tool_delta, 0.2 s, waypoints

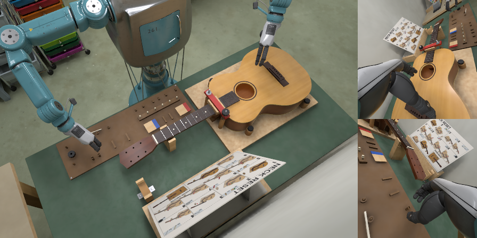R -357 1000 386, 1 100 0, 82 0 -57, 38, tips 15 20 124, 24 74 125, 6 74 125. L 352 860 752, 0 100 0, 23 0 97, 96, tips 15 12 123, 21 -106 124, 4 -106 125. Base. Camera 1089, 0 89 45, 100 0 0

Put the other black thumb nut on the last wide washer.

R462465519500500494500t500500500i500501500m500500500 L500500500 B500500500
